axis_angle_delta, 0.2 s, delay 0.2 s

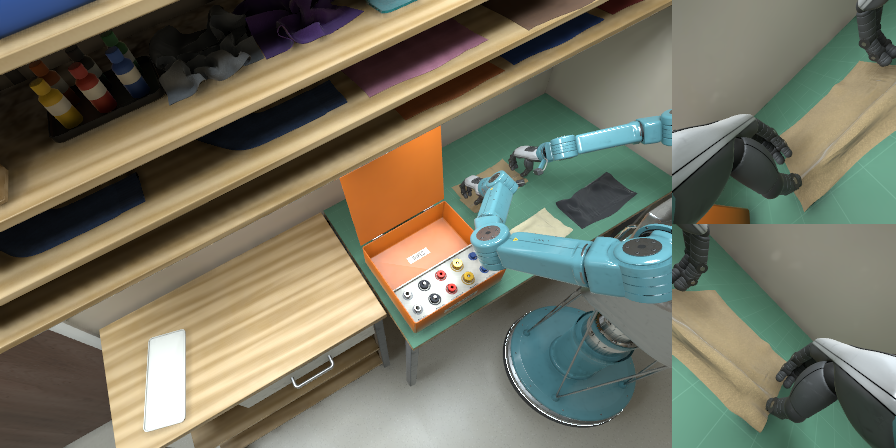R 566 -95 38, 2 0 -100, 100 2 2, 26, tips 15 26 125, 21 67 125, 4 68 125. L 564 114 38, 1 0 -100, -100 1 -1, 26, tips 15 -27 124, 21 -68 125, 4 -68 125. Base. Camera 8 780 1178, 54 -15 -83, -48 -86 -16

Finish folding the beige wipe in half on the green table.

right position: -1.7 0.0 -1.5; rotation: 0.07 0.99 0.11 0.5; gripper: 2.6; thumb: 0.0 0.1 0.0; index: 0.0 0.0 0.1; middle: 0.0 0.0 0.0
left position: -1.2 0.5 -1.5; rotation: 0.43 0.86 0.27 0.1; gripper: 2.5; thumb: 0.0 0.0 0.0; index: 0.0 0.0 0.0; middle: 0.0 0.0 0.0
base: 0.0 0.0 0.0
